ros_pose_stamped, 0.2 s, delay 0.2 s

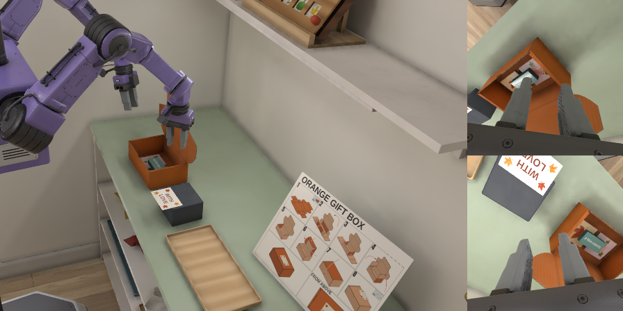R 533 -121 1036, 3 6 -100, -68 74 2, 35. L 519 236 1005, 8 -27 -96, 81 58 -10, 35. Base. Camera -108 -1369 1874, 49 70 -53, 85 -52 9
right_pose: {position: {x: 0.5335, y: -0.1206, z: 1.0360}, orientation: {x: -0.362, y: 0.932, z: 0.021, w: 0.024}}
right_gripper: {position: 0.0350}
left_pose: {position: {x: 0.5186, y: 0.2364, z: 1.0052}, orientation: {x: 0.447, y: 0.883, z: -0.105, w: 0.097}}
left_gripper: {position: 0.0348}
base: {forward: 0.0000, left: 0.0000, turn_left: 0.000}

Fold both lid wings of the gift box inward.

right_pose: {position: {x: 0.5716, y: -0.1080, z: 1.0423}, orientation: {x: -0.507, y: 0.861, z: 0.028, w: 0.030}}
left_pose: {position: {x: 0.5492, y: 0.2441, z: 1.0079}, orientation: {x: 0.568, y: 0.800, z: -0.139, w: 0.130}}
